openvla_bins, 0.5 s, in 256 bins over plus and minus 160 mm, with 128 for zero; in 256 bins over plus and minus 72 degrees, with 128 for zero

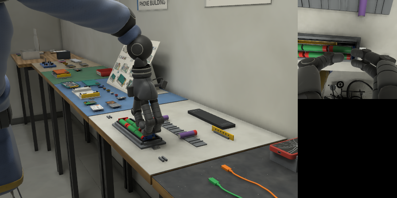R -8 102 1031, 7 96 25, 45 20 -87, 16, tips 0 -20 159, 15 17 160, -15 21 161. Base. Camera 402, -3 -97 -25

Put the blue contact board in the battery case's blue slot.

134 118 115 122 129 125 33 128 128 128 128 119 123 128 127 127 128 128 128
